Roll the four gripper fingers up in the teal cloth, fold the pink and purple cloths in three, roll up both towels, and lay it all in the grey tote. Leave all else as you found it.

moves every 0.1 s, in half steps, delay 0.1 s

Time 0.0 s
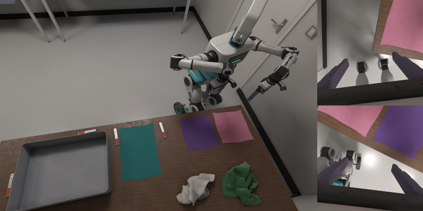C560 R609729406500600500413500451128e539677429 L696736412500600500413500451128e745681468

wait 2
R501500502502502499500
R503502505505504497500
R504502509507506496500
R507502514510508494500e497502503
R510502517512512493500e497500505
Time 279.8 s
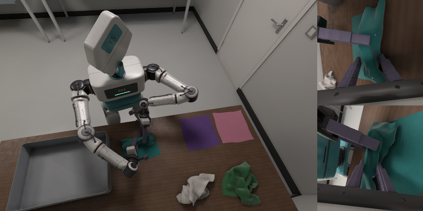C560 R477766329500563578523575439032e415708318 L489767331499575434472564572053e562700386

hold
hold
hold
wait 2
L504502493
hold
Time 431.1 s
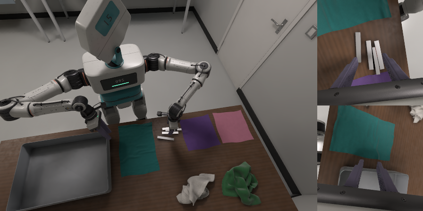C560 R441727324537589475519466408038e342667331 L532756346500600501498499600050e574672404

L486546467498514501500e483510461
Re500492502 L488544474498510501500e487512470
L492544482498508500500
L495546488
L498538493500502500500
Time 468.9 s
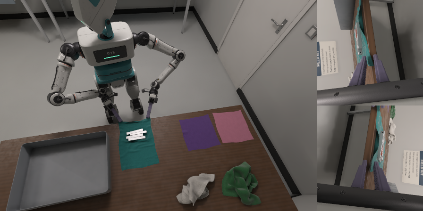C560 R446774368560531426507406466020e351718379 L495774378481532407493594533018e552714489

L500500500500500500497
R502500500500500500497
L500500500500500500497
R500502500500500500497
L500500500500500500497
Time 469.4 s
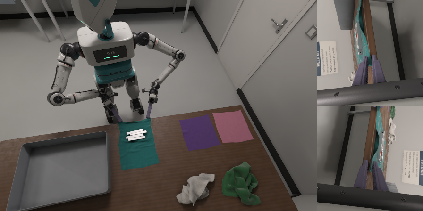C560 R446774368560531426507406466011e351718379 L495774378481532407493594533012e552714489

R500500502500500500497
L500500500500500500497
R500500500500500500497
hold
hold
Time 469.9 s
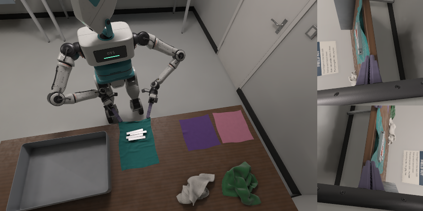C560 R446774368560531426507406466002e351718379 L495774378481531407493594533002e552714489

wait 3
L500500500502500500500
R499492496504500501500 L501494496506500501500
R500482492512500503500 L502484492512498501500
R503474486517502504500 L503472486518498502500
R504468483521504505500 L504468484522498503500
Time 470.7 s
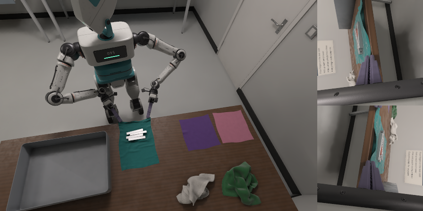C560 R446770366559538428509409459002e349714378 L495770377482539410491591541002e553710486

R505468481523504506500 L505468481524496502500
R504470476523504508500e494444482 L504470476524496502500e512444452
R505472472525506508500e501438482 L503472472528496503500e508440442
R507472471526506511500e500442484 L507474471529494501500e502442443
R504482483517504506500e500464492 L504484483518496501500e500462461
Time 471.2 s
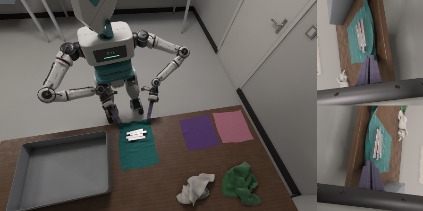C560 R448762360552557437513422439002e348699373 L497762370484559421488579561002e556695474

L501496496
hold
hold
hold
hold
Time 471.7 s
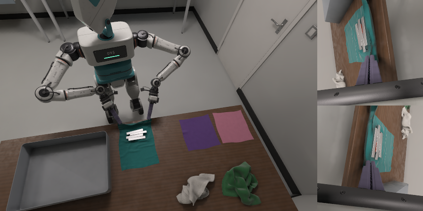C560 R448761359551559438513423437002e348697373 L497761369484561422487577563002e556693472

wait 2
R499490487511504507500 L505490489512498501500
R500478475519508513500 L509480480522496502500
R501476471523510516500 L511476474525494500500
R502482474523508514500 L509482473525494500500
R505486472521506514500 L509486473525496500500
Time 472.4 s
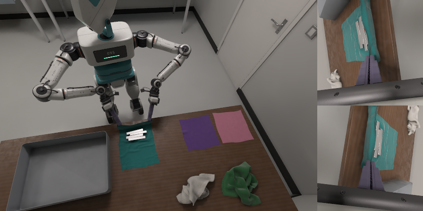C560 R448757354542572444516434427002e351688371 L499757365486572432485567573002e554683463

R503492470521506514500 L509494471527498501500
R504498468524506512500 L508498469527498501500
R504502466524504510500 L508502467527496501500
R505506464522504510500 L509504465525496500500
R507506465522502510500 L509504463525498500500
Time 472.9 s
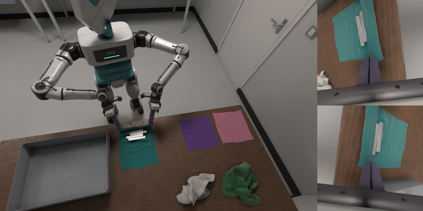C560 R450756345531586460518453414002e356682369 L501756356488586451482547587002e546675448

R507504463523502508500 L509506463525498500500
R508504461523502508500 L507506463523498500500
R505514462521502507500e536502495 L507514463522498502500
R507522463519500507500 L508522461520498501500
R507532463519500507500 L510532459520498501500
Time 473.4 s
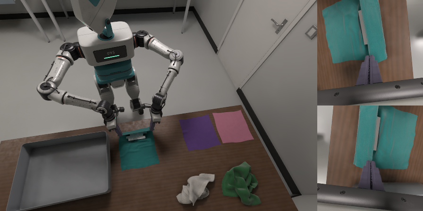C560 R452759335523595479520474406002e366682368 L503759346487595471481526595002e534678432

R507538465517500504500 L509538463518498501500
R504526476510500502500 L506524477
hold
L504498499
L502500499500500500500
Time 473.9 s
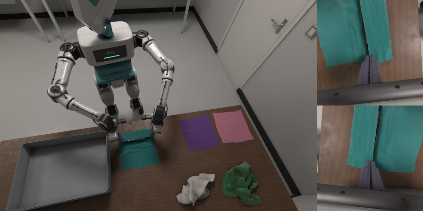C560 R453765329520597489521485403002e373686369 L504765340486597481480516597002e525683425

hold
hold
hold
R502514490502502500500 L502514492
R502528482 L504528483502500500500
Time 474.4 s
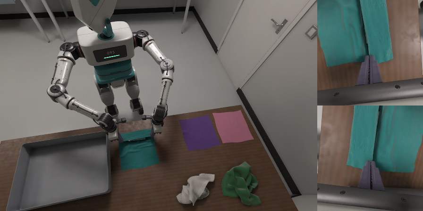C560 R453765329520597488521484403002e373687369 L504765339486597482480516597002e523685424

R502530484502500500500 L504530484
R501518490502500500512 L502518490502500499512
R501508496
L502502499
hold
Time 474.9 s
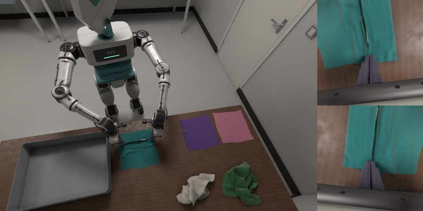C560 R454770326520597490520486403008e377690369 L505770337486598484480513597002e518689421

hold
hold
hold
hold
R500488500500500500503 L500488500500500500503
R500476500500500500506 L500476500500500500506
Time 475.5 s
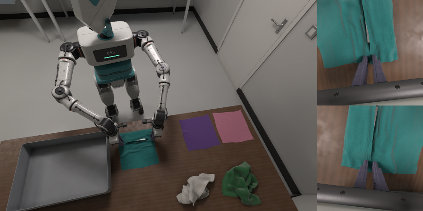C560 R454770326520598490520486403014e376690369 L505770337486598483480514597017e518688421

R500470502 L500470500
R499470504500500500505 L498468501500500500503
R497466505 L497466505e512472503
R493462511501500502503e495472497 L491462512502500500500
R486458521505500505500 L484460521504498499500
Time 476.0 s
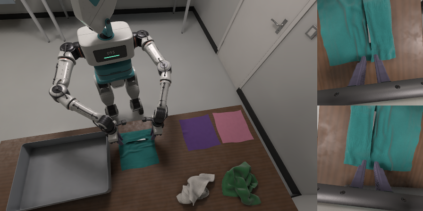C560 R453761327520598490520486403025e374684369 L504761337486598483480514597023e521682423

R481456528505500505500 L481456528507498498505
R475454535507500506500 L474454537509500496500
R469452542509500506505 L467450541511500497500
R465448549508500508500 L461448548511500497500
R467450549508500508500 L461450548511500497500e503456511
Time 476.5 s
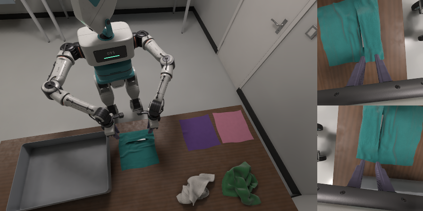C560 R446749336514599495520493402030e367677369 L497749346489599490479508598028e524672426

R480468532507500506500 L476468531
R491490510 L493490511504500499503
hold
hold
hold
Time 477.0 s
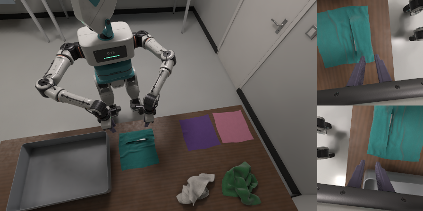C560 R443743341511599499520496402030e365675369 L493743352491599495479503598028e524668426

hold
hold
hold
B504500500
B513500500
B525500500
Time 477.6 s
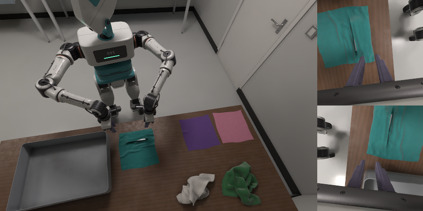C560 R443743340511599499521496402030e366675367 L494743350491599494480504598031e525668424

B538500500
B549500500
B556500500
B560500500
B562500500
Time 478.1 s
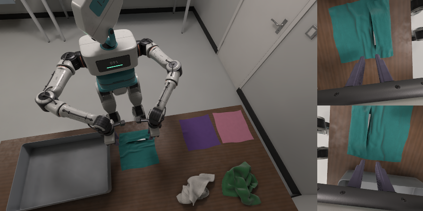C560 R453743314511599499520496402030e375675342 L503743325491599495480504598031e534668399

B560500500
B555500500
B547500500
B537500500
B525500500
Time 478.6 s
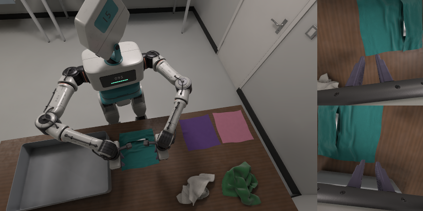C560 R463743287511599499521497402030e386675315 L514743298491599495480503598031e545668372

B512500500
hold
hold
hold
hold
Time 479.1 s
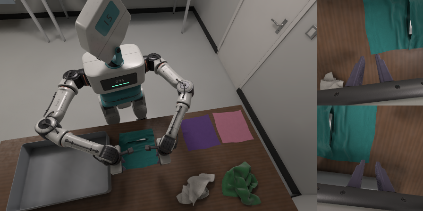C560 R464743285511599499521497402030e387675312 L514743296491599495480503598031e546668370

hold
hold
R497540503503500505500 L497540503503500497500
R493578504504500509500 L497578505508500494500
R493590504503500511500 L497590505508500492500
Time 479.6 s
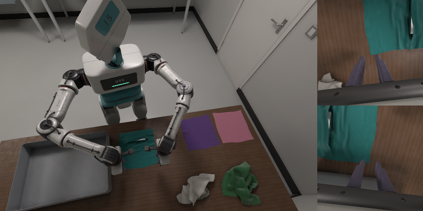C560 R464752286507600501521499402030e389679312 L514752296493600498480501598031e544672368

R493580504503500511500 L497578503506500491500e476536482
R494568507504500509500 L497568505506500493500e475532483
R495558505502500507500 L497560503505500495500e478528488
R497546503 L500546502503500497500
R498536501500500502500 L500534502
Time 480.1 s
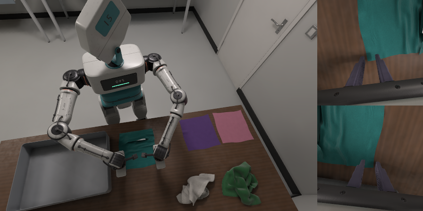C560 R462769287500600503521503402030e394687312 L513769297499600503480497598031e538681363

R500526500 L500526502500500498500
R502520500 L500520500
R500514500 L500514500
R500508500 L500510500
R500504500
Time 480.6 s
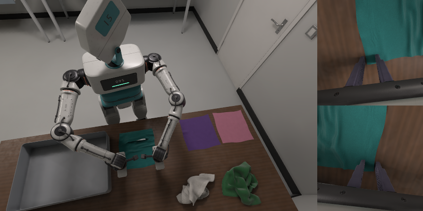C560 R462774287499600503521503402030e395689312 L513774297500600503480497598030e537684363

hold
R500504500502500500490 L500504500500500500489
hold
hold
L500504500502500500500
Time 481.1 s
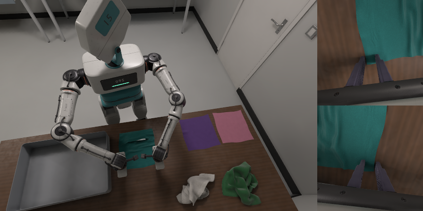C560 R462774287499600503521503402027e395690312 L513774297500600503480497598020e537684363

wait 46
R500504500500500500490 L500504500500500500490
hold
hold
hold
R498504500500500500497
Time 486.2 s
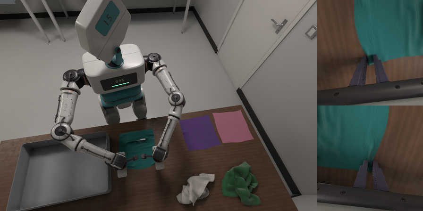C560 R462774287499600503521504402010e395690312 L513774297500600503480497598009e537684363

hold
R500504498500500500505
hold
hold
hold
hold
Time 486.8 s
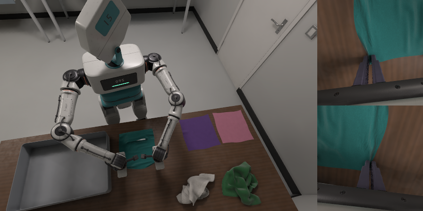C560 R462774287499600503521504402008e395690312 L513774297500600503480497598009e537684363

hold
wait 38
R498504500500500500495 L500504500500500502495
R498504500500500500495 L500504500500500502495
R500504500500500500495 L500504500500500500495
hold
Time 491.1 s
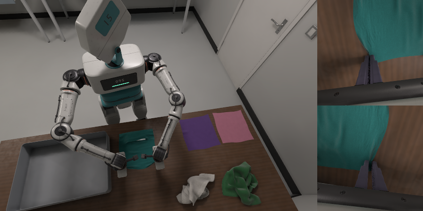C560 R462774287500600503521503402009e395690312 L513774297499600503480497598002e537684363

hold
hold
R498504500
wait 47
R498500500 L500502500
R497486503e499484498 L499486504
R499470506 L499470506
R499474504 L499474504
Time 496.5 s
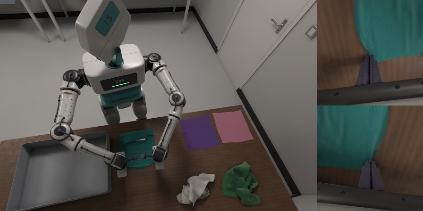C560 R462772287499600503521503402002e394687312 L513772298500600503480497598002e538682363

R500490502 L500490502
hold
hold
hold
hold
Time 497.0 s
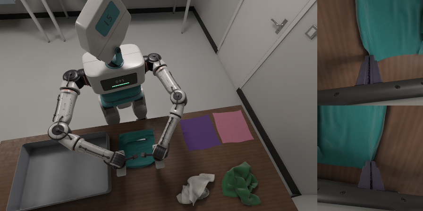C560 R462770288500600503521503402002e394686312 L513770298499600503480497598002e539681364

R500502502 L500502502
hold
hold
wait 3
R497466512502500500500 L497466514502500500500
R494432525 L494434525e521452514
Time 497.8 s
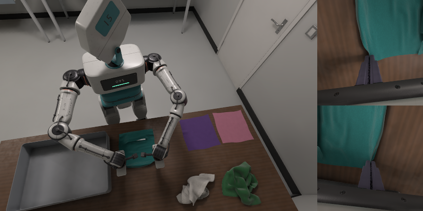C560 R461767289499600504521504402002e393685312 L513767299499600504480496598002e540680364

R492422531504500501500 L494424532504500501500e520444518
R489432534506500501500 L493432535506500501500
R491442537508500502500 L493440537508500502500
R492446541510500501500 L491444543510500502500
R491450545512500501500e485478502 L490450547511500505500
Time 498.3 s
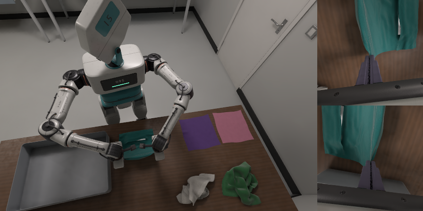C560 R459749299499600509521509403002e387677312 L511749310498600509480491598002e546668370

R490454549515500500500e485478502 L490454549513500507500
R489462553516502500500 L489464553515498508500
R487472559516502500500 L487472559515498506500
R487482569518500501500 L487482569519500507500e516490517
R482488578522500503500 L485488577523500508500
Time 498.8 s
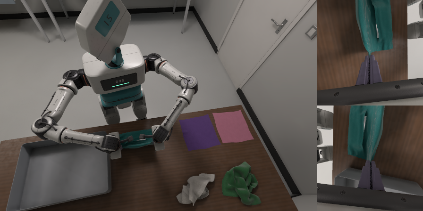C560 R456740315499597523520523405002e382674313 L507740325492597522480477595002e551663375

R482492580524500504500 L482492580523500508500
R484496580524500502500e487506501 L484496580523500506500
R485504575522500503500e487508501 L485504575521500505500
R486512564520502503500 L486512564519498505500
R488526557518502502500 L488526557517498506500
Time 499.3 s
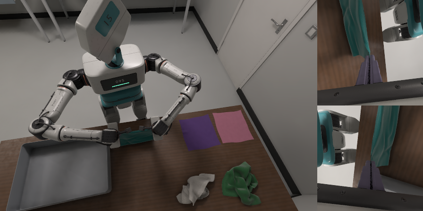C560 R451740335497591542518542411002e379677313 L503740346486591540481458589002e556665379

R489536553516500502500 L488536555515500506500e511520505
R491542551516500502500 L489542551516500504500
R490546549514500501500 L490546547514500503500
R491550545514500501500 L491550545514500503500
R491554543514500501500 L491554545514500503500
